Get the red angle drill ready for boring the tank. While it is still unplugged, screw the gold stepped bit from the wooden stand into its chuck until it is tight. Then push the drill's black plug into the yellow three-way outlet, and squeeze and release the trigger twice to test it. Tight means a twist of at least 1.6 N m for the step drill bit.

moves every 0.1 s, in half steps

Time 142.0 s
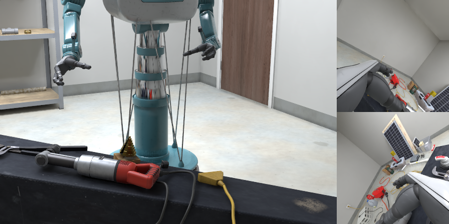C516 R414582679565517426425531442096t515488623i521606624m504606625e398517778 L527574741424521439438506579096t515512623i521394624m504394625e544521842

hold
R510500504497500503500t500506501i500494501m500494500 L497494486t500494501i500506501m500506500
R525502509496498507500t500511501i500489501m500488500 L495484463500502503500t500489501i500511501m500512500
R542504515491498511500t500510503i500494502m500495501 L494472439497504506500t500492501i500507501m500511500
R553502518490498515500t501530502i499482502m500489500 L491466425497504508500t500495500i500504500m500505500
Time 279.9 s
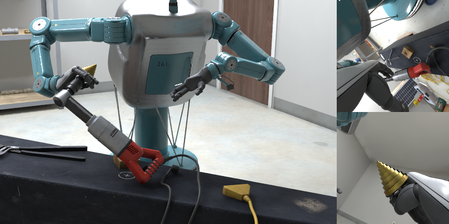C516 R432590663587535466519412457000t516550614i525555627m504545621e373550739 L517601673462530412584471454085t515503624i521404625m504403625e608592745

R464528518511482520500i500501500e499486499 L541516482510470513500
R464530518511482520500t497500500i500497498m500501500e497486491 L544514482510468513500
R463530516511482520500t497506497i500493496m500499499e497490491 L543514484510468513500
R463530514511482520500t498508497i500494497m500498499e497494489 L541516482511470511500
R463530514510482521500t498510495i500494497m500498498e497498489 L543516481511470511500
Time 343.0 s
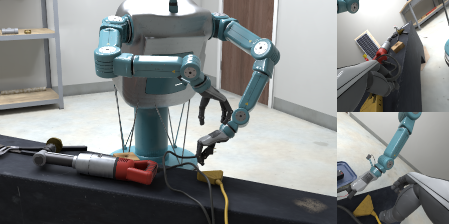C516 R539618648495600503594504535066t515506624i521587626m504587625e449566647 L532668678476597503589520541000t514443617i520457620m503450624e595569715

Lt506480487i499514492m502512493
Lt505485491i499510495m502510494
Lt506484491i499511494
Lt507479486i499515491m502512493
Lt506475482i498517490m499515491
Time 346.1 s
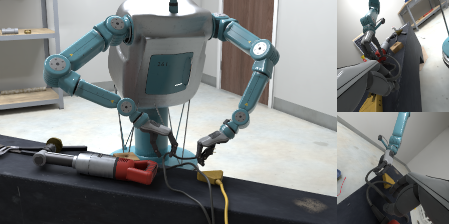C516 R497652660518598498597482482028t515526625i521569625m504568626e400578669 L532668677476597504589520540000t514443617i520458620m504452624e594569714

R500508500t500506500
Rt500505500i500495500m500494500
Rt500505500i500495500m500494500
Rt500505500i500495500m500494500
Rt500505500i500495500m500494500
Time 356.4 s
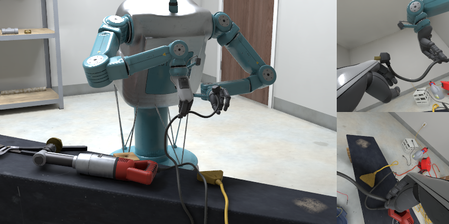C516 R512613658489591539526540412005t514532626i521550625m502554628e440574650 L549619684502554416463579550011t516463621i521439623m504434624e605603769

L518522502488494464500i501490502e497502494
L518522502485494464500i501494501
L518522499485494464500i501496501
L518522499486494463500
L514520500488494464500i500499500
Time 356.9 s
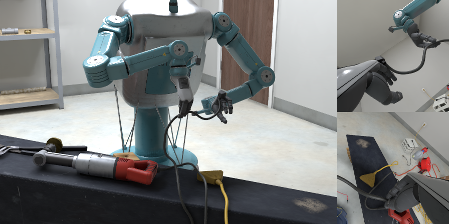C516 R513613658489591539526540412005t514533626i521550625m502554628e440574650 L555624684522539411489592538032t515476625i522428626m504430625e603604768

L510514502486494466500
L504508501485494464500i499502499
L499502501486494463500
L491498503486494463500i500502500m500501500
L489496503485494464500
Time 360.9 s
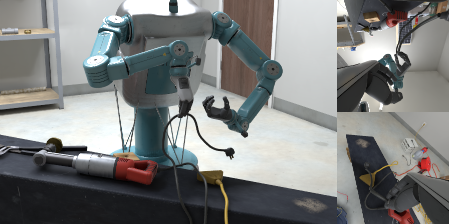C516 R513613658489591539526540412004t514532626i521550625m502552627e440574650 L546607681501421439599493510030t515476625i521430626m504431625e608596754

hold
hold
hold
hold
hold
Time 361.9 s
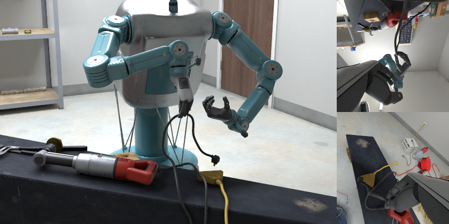C516 R513613658489591539526540412004t514532626i521550625m502552627e440574650 L546607681501421439599493510030t515476625i521430626m504431625e608596754

hold
hold
hold
hold
hold
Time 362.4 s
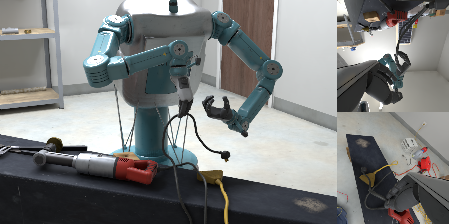C516 R513613658489591539526540412004t514532626i521550625m502552627e440574650 L546607681501421439599493510030t515476625i521430626m504431625e608596754

hold
hold
hold
hold
hold
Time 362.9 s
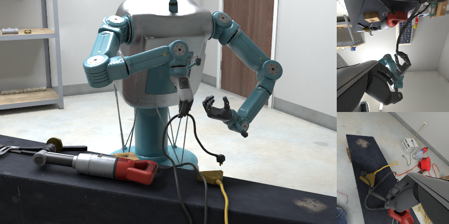C516 R513613658489591539526540412004t514532626i521550625m502552627e440574650 L546607681501421439599493510030t515476625i521430626m504431625e608596754

hold
hold
hold
hold
hold
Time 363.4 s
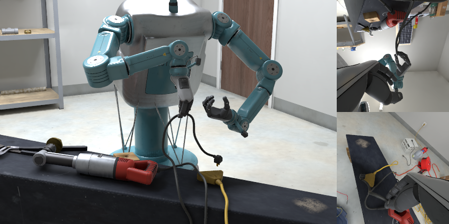C516 R513613658489591539526540412004t514532626i521550625m502552627e440574650 L546607681501421439599493510030t515476625i521430626m504431625e608596754

hold
hold
hold
hold
hold
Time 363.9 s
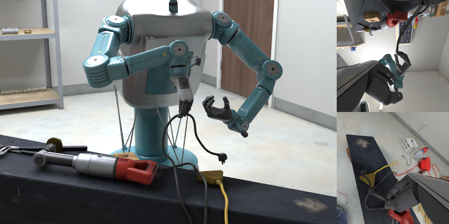C516 R513613658489591539526540412004t514532626i521550625m502552627e440574650 L546607681501421439599493510030t515476625i521430626m504431625e608596754

hold
hold
hold
hold
hold
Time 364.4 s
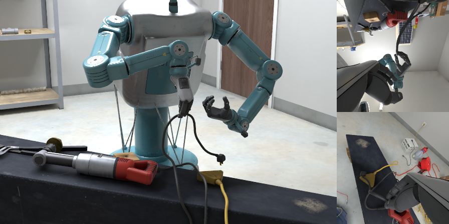C516 R513613658489591539526540412004t514532626i521550625m502552627e440574650 L546607681501421439599493510030t515476625i521430626m504431625e608596754

hold
hold
hold
hold
hold
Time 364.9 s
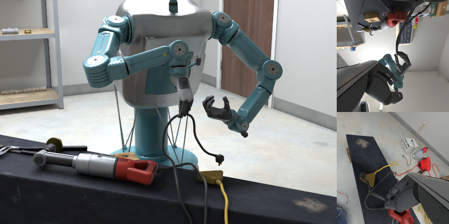C516 R513613658489591539526540412004t514532626i521550625m502552627e440574650 L546607681501421439599493510030t515476625i521430626m504431625e608596754

hold
hold
hold
hold
L503500500508496506500t500501500i500499500m500498500
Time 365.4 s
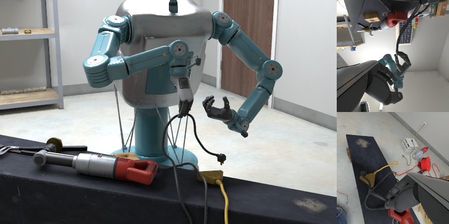C516 R513613658489591539526540412004t514532626i521550625m502552627e440574650 L546607681501421439599493510030t515476625i521430626m504431625e608596754

L508502500517494509500t500506500i500494500m500494500
L513502499525492515500m500494500
L516502496529490516500
L516502496531488517500
L517502497534486517500
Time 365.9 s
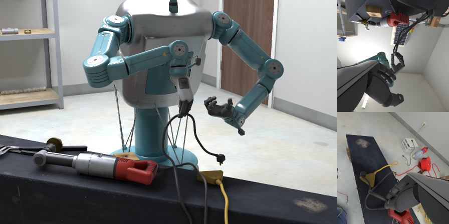C516 R513613658489591539526540412004t514532626i521550625m502552627e440574650 L550608679515437424598503517042t515482625i521425626m504425625e611595760

L517500497534488517500
L516500496532488519500
L517500495531488517500
L516502496534488517500
L517500495534488517500e511488517
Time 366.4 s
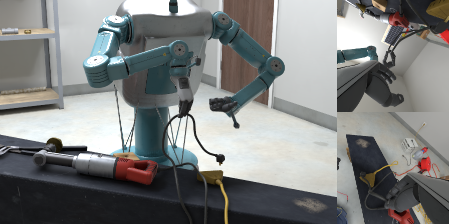C516 R513613658489591539526540412004t514532626i521550625m502552627e440574650 L555610678533466412595511531042t515482625i521424626m504425625e613594768

L517500495532488519500
L518500493531488517500
L518500493531488517500
L517500492532488519500
L517500492534488517500
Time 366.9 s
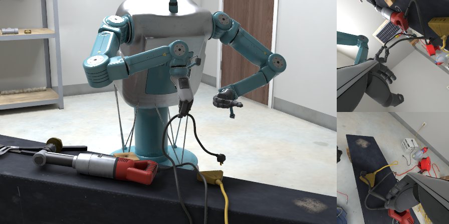C516 R513613658489591539526540412004t514532626i521550625m502552627e440574650 L560611676545498411588515545042t515482625i521424626m504425625e616591771

L513504490534488517500e509486483
L506512486532488519500
L493520479532486519500
L485528476534488517500
L479532473534488517500
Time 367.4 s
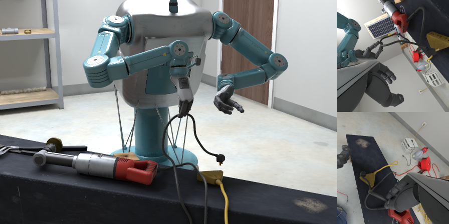C516 R513613658489591539526540412004t514532626i521550625m502552627e440574650 L561616672552531421580513558042t515482625i521424626m504425625e615591763

L478534471534488517500
L476534470532488519500e477506439
L476534470532488519500e475502440
L476536470535488519500e473500443
L478536469535488519500e471500444
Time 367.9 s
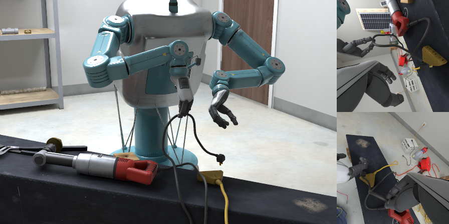C516 R513613658489591539526540412004t514532626i521550625m502552627e440574650 L555626665553561441571506570042t515482625i521424626m504425625e609593748

L478534469532488519500e471500447
L479536470532488519500
L482534473529488516500
L485536479525490515500
L490536487518494510500
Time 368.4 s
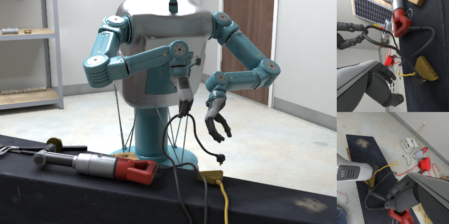C516 R513613658489591539526540412004t514532626i521550625m502552627e440574650 L550637658547581466563496577042t515482625i521424626m504425625e601593736

L494538494513496507500
L497538497508496506500
L499538499507498504500
L499536501506498503500
L499536501506498503500
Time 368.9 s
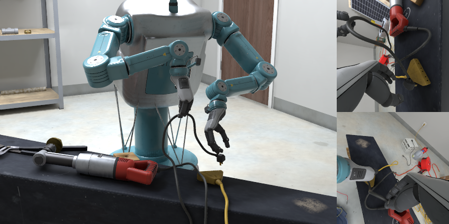C516 R513613658489591539526540412004t514532626i521550625m502552627e440574650 L549647658544586474561492579042t515482625i521424626m504425625e597596736

L499530501506498503500
L499524501
L499514501501500501500
hold
hold
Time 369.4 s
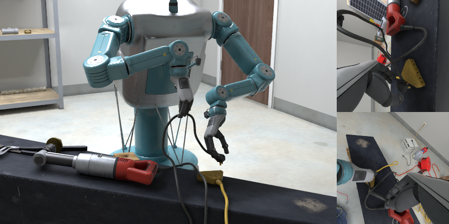C516 R513613658489591539526540412004t514532626i521550625m502552627e440574650 L548652658543587477561491579042t515482625i521424626m504425625e596597736

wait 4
L501498499
hold
hold
hold
L499504504t500497500i500502500m500501500e500496497
L497510506501500499500t501485497i500509498m500504499
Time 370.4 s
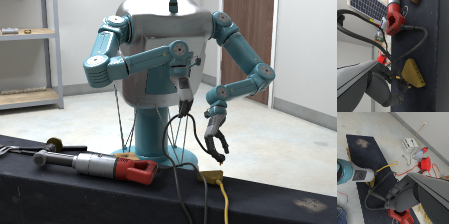C516 R513613658489591539526540412004t514532626i521550625m502552627e440574650 L548652658543587477561491579042t515481625i521425626m504425625e596597736

L494512506500500497500t500497500i500503500m500502500
L494512506500500497500t501490498i500507499m500504499
L496510507500500497500t500505501i500498501m500501501
L496510504500500497500
L496512504500500497500
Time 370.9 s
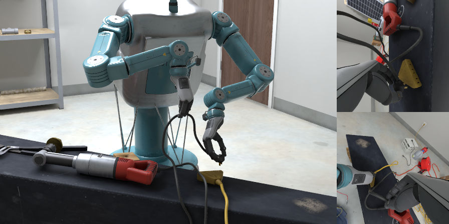C516 R513613658489591539526540412004t514532626i521550625m502552627e440574650 L547655659545586477560489579032t515476624i521429626m504428626e595598736

L496512504501502496500i500499500
hold
L499502501500500500500
hold
hold
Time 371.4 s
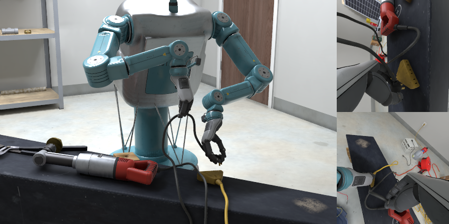C516 R513613658489591539526540412004t514532626i521550625m502552627e440574650 L547656660546586477561488579035t515478624i521428626m504428626e594599736

hold
hold
L500498500506500506500
L501498499510498513500
L503498497514496517500
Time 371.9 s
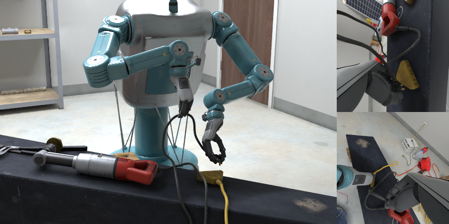C516 R513613658489591539526540412004t514532626i521550625m502552627e440574650 L547656660542588481561488579035t515478624i521428626m504428626e594598736

L503498497512498516500
L503498497507498510500
hold
L499500501501500501500
hold
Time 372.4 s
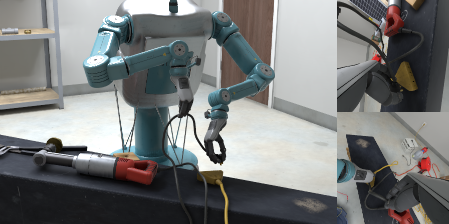C516 R513613658489591539526540412004t514532626i521550625m502552627e440574650 L547656660535593487560488579035t515478624i521428626m504428626e596597735

hold
hold
hold
L499502499
L499504499
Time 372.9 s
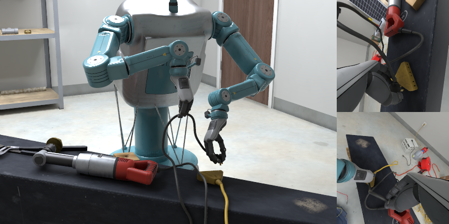C516 R513613658489591539526540412004t514532626i521550625m502552627e440574650 L547656660535593487561488579035t515478624i521428626m504428626e595597735

hold
hold
hold
Lt500495500i500506500m500506500
hold
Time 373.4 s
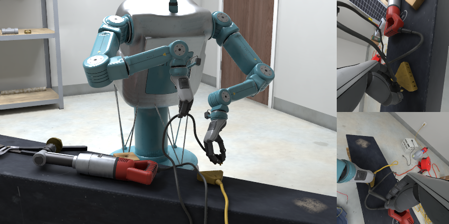C516 R513613658489591539526540412004t514532626i521550625m502552627e440574650 L547657660535593487561488579034t515478624i521429626m504428626e595597735

Lt500495500i500506500m500506499
Lt500496500i500506500m500506499
Lt500501500i500501500m500506500
Lt501489498i499508498m500503499
Lt503466486i499521491m501509495
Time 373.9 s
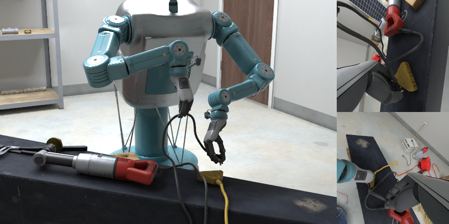C516 R513613658489591539526540412004t514532626i521550625m502552627e440574650 L547657660535593487561488579023t515475625i521436626m504437626e595597735

Lt507449471i498533483m501516491
Lt508447466i498536480m501519490
Lt508447466i497537479m500521490
hold
hold
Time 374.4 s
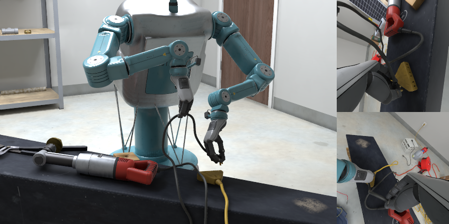C516 R513613658489591539526540412004t514532626i521550625m502552627e440574650 L547657660535593487561488579020t515471624i522436625m502436625e595597735

hold
hold
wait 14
R511496500501498501500 L508494503498502510500
R521492499501494501500e520486492 L515488504495502518500
R527490499500492500500e524478490 L521484507494502525500
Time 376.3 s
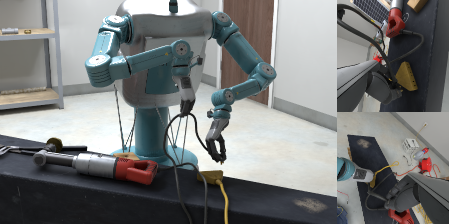C516 R514613658488591539527541413004t514532626i521550625m502552627e443573650 L548656660531594486562491578020t515471624i521437625m500437625e598596737

R525492498500494500500e523478492 L518484507494502525500
R527492499500494500500 L518484507495500527500
R525492498500494500500 L517484509495498527500
R524494499500494500500 L517486509495496527500
R523494500500494500500 L515488507495496527500
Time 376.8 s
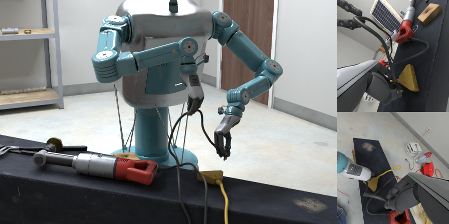C516 R521610657485591538533541415004t514532626i521549625m502553628e449570649 L552652662507598481561511579020t515471624i521437625m500437625e606594746

R523496500500494500500 L514488509495494527500
R521496499500494500500 L514486509497492528500t508447466i498538479m505521490
R521496499500494500500 L514488509497492528500
R520496500500494500500 L514490509495490530500
R520498500500494500500 L513492510495488530500i498536479m496520491
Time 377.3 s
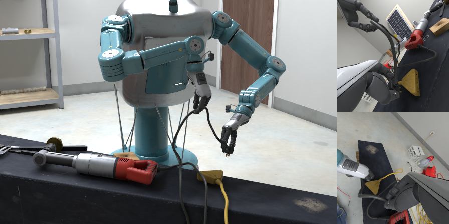C516 R527609656483591537538541417004t514532626i521549625m502553628e454569649 L555650664485596477551527582018t505470623i522440625m511435625e611592754

R520498500499494501500 L511492509495488530500
R517498500499492501500 L511494509495488527500t524450468i498532481m494523489
R516498499500494500500 L511496511495488527500t527451468m496525487
R516498502500494500500 L508496511495486530500
R516498502500494500500 L510496510495484530500t529451467m495526487
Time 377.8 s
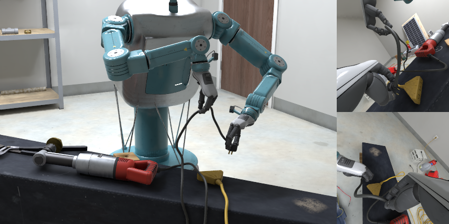C516 R531609656480591536543541420004t514532626i521549625m502553628e458568649 L557648666465589470532542585014t498467621i521442624m512434626e614591760

R514498500500492500500 L507496510495484530500
R514498500500494500500 L507496510495482530500t531451467
R514500500500494500500 L505498511494482528500e498508521
R513502502499494501500 L503500511495482530500t528448465i499534480e493516524
R511502500499494501500 L503498509495480530500e491516522
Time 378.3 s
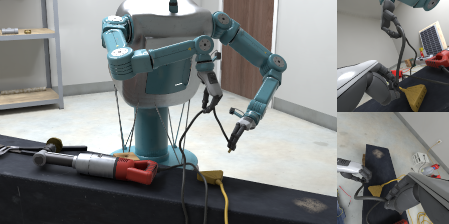C516 R535608656478591535549541423004t514531626i521548625m502553628e461567649 L558648669449576460507550586020t513472624i521438626m507436625e614592765

R510502502500494500500 L504498510495480530500i499536479m498522489
R510502502500492500500i498485493 L503500511495478530500t509446464m499517492
R510504502499494501500 L500500511495478530500m500511495
R508504503497494500500 L498500510495476530500t495450468i501537478m501507497
R508506503499494499500 L498502510494476528500t486457473i501538477m500506497
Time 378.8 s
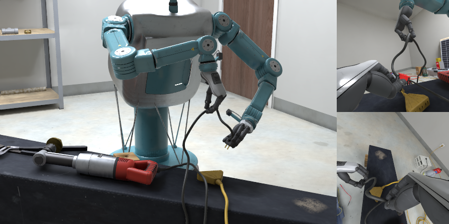C516 R537609656476591533553541426004t514531626i521548625m502552628e463567650 L559647671441560446477551583000t545457617i517438625m505450620e611597772

R508506503500494500500 L498504510495474527500t480465479i502537478
R507506502500494500500i498484492 L496506510497474528500t481463477i502540478m500508497
R506504503500492500500m503487493 L494506511497474528500
R504504501500492500500 L494508511497472528500t481463476i502541477m500508498
R504506501499494501500 L497508511498472527500t481462475i502543476m500507497
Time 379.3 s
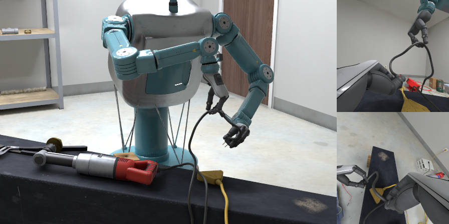C516 R539610657474591532558541430004t513531626i520549625m507550627e465567650 L558648673442543430446544572000t546453616i517438626m505455619e603605778

R503506503499494501500 L494508511500472525500
R501506504500492500500 L494508511500470525500t480461473i501543475m500506496
R500506503500492500500 L493510510498468527500
R500506503500494500500 L491510511500468525500
R500506503500494500500 L490510510501468527500e455526508
